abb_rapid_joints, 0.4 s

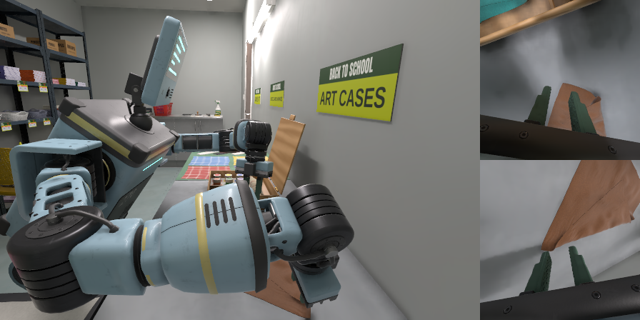R joints 124 60 -79 70 114 -88 -3, 601 -399 71, 8 49 -87, -27 85 45, 29. L joints 126 8 -75 83 95 -98 -39, 512 -35 93, -7 -14 -99, 91 -41 -1, 29. Torso joints 273. Base. Camera 495 -791 398, -3 97 -23, 100 3 2
T_ROB_R: MoveAbsJ [123.5,59.9,-79.1,70.5,113.7,-87.9,-2.7], vmax, fine, tool0;
T_ROB_R: g_MoveTo 28.8;
T_ROB_L: MoveAbsJ [125.9,8.5,-75.2,83.2,94.9,-98.3,-38.6], vmax, fine, tool0;
T_ROB_L: g_MoveTo 29.1;
Set_torso [273.0];
Set_base [0.0,0.0,0.0];

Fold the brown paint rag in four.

T_ROB_R: MoveAbsJ [127.7,64.5,-81.2,83.6,109.0,-89.1,-3.6], vmax, fine, tool0;
T_ROB_L: MoveAbsJ [125.5,6.3,-76.3,81.0,93.5,-97.9,-39.7], vmax, fine, tool0;
Set_torso [274.6];
Set_base [0.0,-0.1,0.0];
